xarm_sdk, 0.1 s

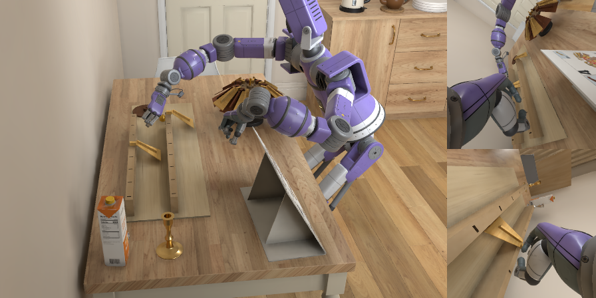R 753 -174 133, 60 -16 -78, 24 97 -1, 5, tips 17 33 107, 18 62 108, 6 44 75, -10 41 66. L 559 303 271, 39 0 -92, 0 100 0, 10, tips 18 -30 106, 18 -65 108, 6 -44 74, -10 -40 66. Base. Camera 1081 1774 1147, -28 -82 -50, -95 32 1
right.set_servo_cartesian([753.0, -173.9, 133.0, -179.0, 38.5, 166.9])
right.set_gripper_position(45)
right.move_thumb(17.3, 32.7, 106.5)
right.move_index(17.9, 62.0, 107.6)
right.move_middle(6.5, 43.6, 74.6)
right.move_ring(-10.0, 40.6, 65.7)
left.set_servo_cartesian([559.4, 303.4, 271.5, -180.0, 22.9, -179.9])
left.set_gripper_position(86)
left.move_thumb(17.5, -29.6, 106.4)
left.move_index(17.7, -64.7, 108.0)
left.move_middle(6.4, -43.8, 74.1)
left.move_ring(-9.9, -40.0, 65.6)
base.move(0.0, 0.0, 0.0)

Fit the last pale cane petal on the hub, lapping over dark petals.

right.set_servo_cartesian([751.7, -175.2, 133.9, -179.2, 38.6, 166.8])
right.set_gripper_position(43)
right.move_thumb(17.2, 32.5, 106.6)
right.move_index(17.5, 62.1, 107.7)
right.move_middle(6.5, 43.5, 74.6)
right.move_ring(-9.9, 40.6, 65.8)
left.set_servo_cartesian([558.1, 302.0, 272.4, -180.1, 22.9, -180.0])
left.move_thumb(17.6, -29.4, 106.4)
left.move_index(17.7, -64.7, 107.9)
left.move_middle(6.4, -43.8, 74.2)
left.move_ring(-9.9, -40.0, 65.7)
base.move(19.4, 6.7, 3.8)
